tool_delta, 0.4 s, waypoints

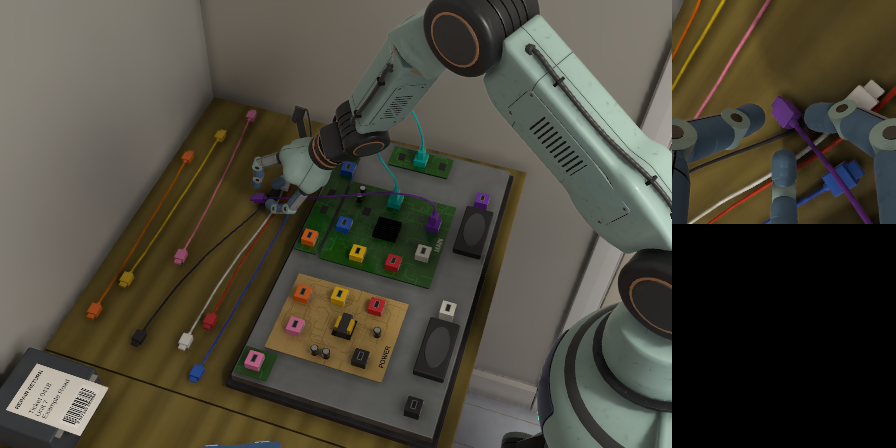R -111 1051 971, -62 76 18, 76 64 -9, 31, tips 0 -23 147, 21 12 146, -21 12 146. Base. Camera 1907, 0 76 65, 100 0 0

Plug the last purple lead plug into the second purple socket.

R500509514497501500485t500509500i494496500m507497500 B500500500
